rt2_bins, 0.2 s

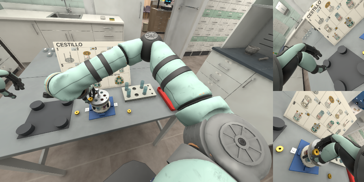R 494 -79 115, 0 0 -100, 75 -66 0, 22, tips 13 22 105, 20 56 105, 5 57 106. L 587 135 202, 0 0 -100, -94 34 0, 29, tips 12 -19 104, 20 -61 105, 5 -61 105. Base. Camera 142 -52 496, 52 -47 -71, -60 -79 9

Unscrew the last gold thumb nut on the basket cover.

0 128 128 128 128 128 128 194 127 130 128 128 126 128 128 126 128 128 128 128 128 128 128 161 128 128 128 128 128 128 128 128 128 128 128 128
